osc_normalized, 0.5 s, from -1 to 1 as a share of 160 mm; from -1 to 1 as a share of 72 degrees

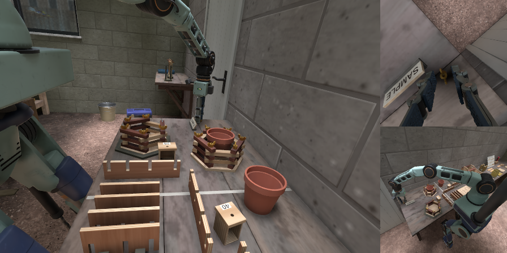R 525 457 23, 0 0 -100, 46 89 0, 30. Base. Camera 330 -398 334, 16 91 -38, 99 -14 8

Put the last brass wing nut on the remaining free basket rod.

[0.000, 0.000, 0.000, 0.000, 0.000, -0.007, 0.89, 0.000, 0.000, 0.000]
